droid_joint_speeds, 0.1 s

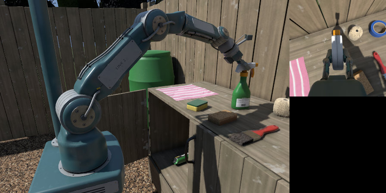R joints -14 43 60 149 -40 -134, 773 114 1064, 68 -18 -71, -26 -97 0, 24. Base. Camera 59 -554 1205, 29 91 -30, 95 -31 -4

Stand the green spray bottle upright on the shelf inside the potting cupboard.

[0.01, -0.12, -0.10, 0.13, -0.19, -0.18, 0.98, 0.000, 0.000, 0.00]
